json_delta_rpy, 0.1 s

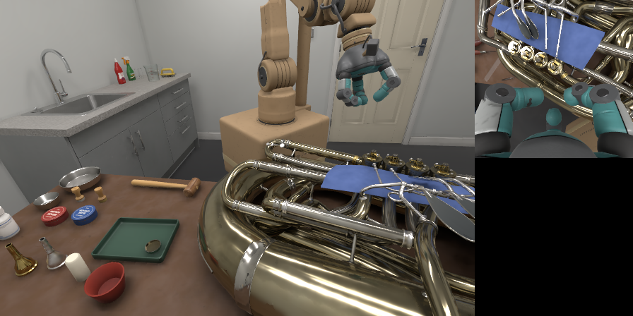R 451 -92 343, 40 -9 -91, -89 -29 -36, 31, tips 0 -26 110, 23 13 110, -22 13 110. Camera 752 -616 511, -76 43 -49, 53 85 -8

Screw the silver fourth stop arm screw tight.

{"done": true}
